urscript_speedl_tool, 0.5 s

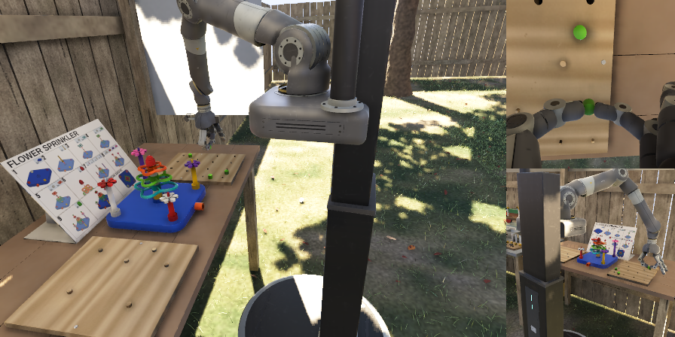R -230 510 1318, 1 100 4, 25 -4 97, 11, tips 0 -20 157, 30 107 171, 0 14 159, -30 105 172. Base. Camera 559, -2 43 90, 100 5 0

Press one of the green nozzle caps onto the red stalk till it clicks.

speedl(in_tool([-0.039, -0.220, -0.167, 0.00, -0.01, 0.16]), a=5)
rq_move(255)
set_thumb([0.000, 0.000, 0.000])
set_index([0.000, 0.000, 0.000])
set_middle([0.000, 0.000, 0.000])
set_ring([0.000, -0.003, 0.002])
set_base([0.000, 0.000, 0.000])
